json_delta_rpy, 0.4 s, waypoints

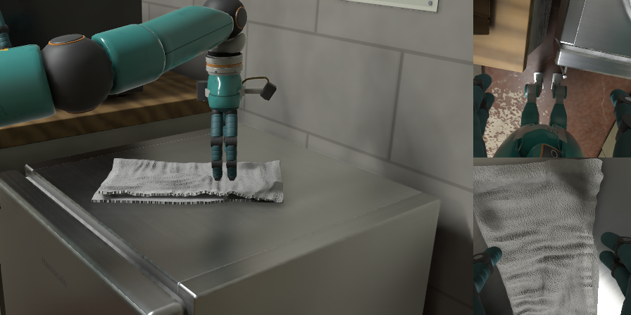R 668 -381 906, 2 -5 -100, -77 -64 2, 110, tips 0 -66 145, 12 61 146, -12 62 146. L 438 -27 1057, 0 0 -100, 0 -100 0, 126, tips 0 75 145, 12 -74 147, -12 -74 147. Camera -43 -1039 1256, 70 63 -34, 68 -74 3

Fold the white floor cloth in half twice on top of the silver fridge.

{"right": {"position": {"x": -31.1, "y": 36.4, "z": 15.4}, "rotation": {"roll": 1.1, "pitch": -1.2, "yaw": -23.6}, "grip": 0.63, "thumb": {"thumb_x": 0.0, "thumb_y": 14.2, "thumb_z": 0.7}, "index": {"index_x": 0.0, "index_y": -20.2, "index_z": 0.0}, "middle": {"middle_x": 0.0, "middle_y": -18.8, "middle_z": 0.3}}, "left": {"position": {"x": 0.1, "y": -0.2, "z": -0.2}}}
